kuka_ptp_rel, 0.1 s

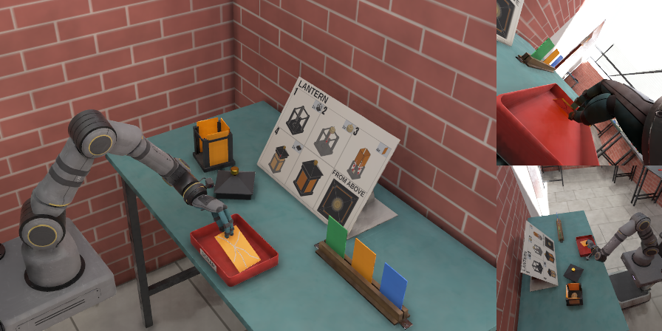R joints 23 27 23 116 -91 81 140, 449 -207 55, 5 -59 -81, 6 -80 59, 3, tips 12 32 105, 18 47 105, 3 47 106. Torso joints 442. Base. Camera -219 -1208 1101, 49 66 -57, 80 -59 0

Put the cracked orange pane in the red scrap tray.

PTP_REL {A1 0.31, A2 -0.13, A3 0.40, A4 0.01, A5 1.19, A6 -1.26, A7 -0.41}
GRIP(9.1)
SET_thumb({thumb_x 0.0, thumb_y -3.3, thumb_z 0.0})
SET_index({index_x 0.0, index_y 3.1, index_z -0.2})
SET_middle({middle_x 0.0, middle_y 2.4, middle_z 0.3})
